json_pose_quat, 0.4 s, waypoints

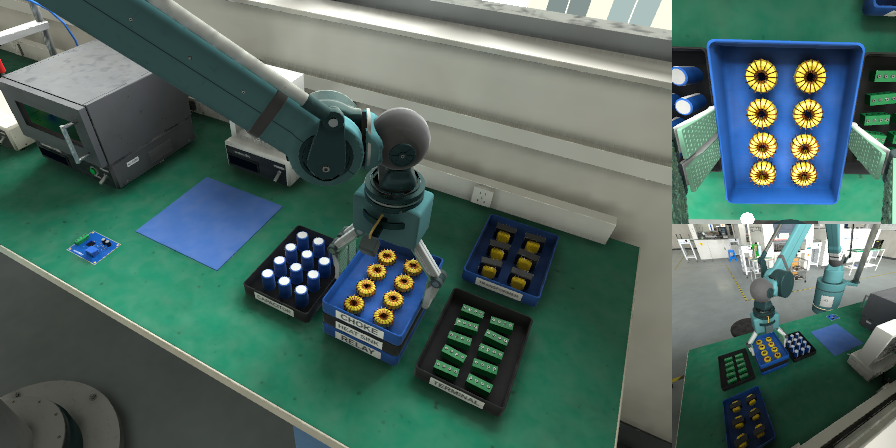R 991 -253 76, 1 0 -100, 71 -70 1, 149. Camera 761 -763 721, 19 72 -67, 97 -26 0
{"arm": {"position": [0.991, -0.253, 0.076], "rotation": [0.001, 0.923, 0.385, 0.003], "gripper": 0.149}}

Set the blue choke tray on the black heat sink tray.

{"arm": {"position": [0.991, -0.253, 0.075], "rotation": [0.001, 0.924, 0.383, 0.003], "gripper": 0.160}}
